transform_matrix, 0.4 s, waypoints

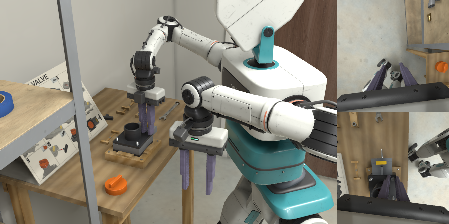R 371 -221 86, 0 0 -100, -68 74 0, 19. L 330 230 168, 0 0 -100, 81 -59 0, 50. Base. Camera 583 1008 804, -20 -86 -46, -97 24 -2
right matrix: -0.737 -0.676 -0.002 0.371 -0.676 0.737 0.004 -0.221 -0.002 0.004 -1.000 0.086; gripper: 0.019
left matrix: 0.585 0.811 -0.002 0.330 0.811 -0.585 -0.004 0.230 -0.005 0.001 -1.000 0.168; gripper: 0.050
base: 0.000 0.000 0.000

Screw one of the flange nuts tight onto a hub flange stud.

right matrix: 0.105 -0.994 -0.003 0.371 -0.994 -0.105 0.000 -0.221 -0.001 0.003 -1.000 0.086
left matrix: 0.585 0.811 -0.002 0.330 0.811 -0.585 -0.004 0.230 -0.004 0.001 -1.000 0.168
